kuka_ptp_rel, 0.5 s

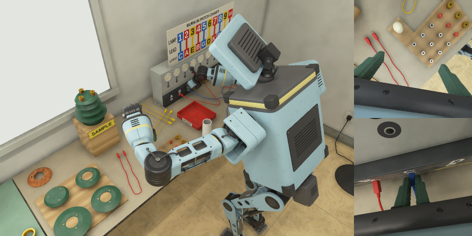R joints 81 15 -54 65 31 -72 37, 705 -140 52, 51 2 -86, 3 -100 0, 11. L joints 134 83 -106 108 101 -81 -33, 440 434 207, 12 -20 -97, -85 -53 1, 110. Torso joints 426. Base. Camera -359 894 1163, 56 -48 -68, -67 -74 -3

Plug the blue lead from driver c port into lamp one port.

R: PTP_REL {A1 -0.71, A2 1.45, A3 0.27, A4 4.10, A5 -0.06, A6 -2.22, A7 1.18}
R: GRIP(21.1)
L: PTP_REL {A1 0.02, A2 0.02, A3 0.01, A4 0.06, A5 -0.01, A6 -0.02, A7 0.05}
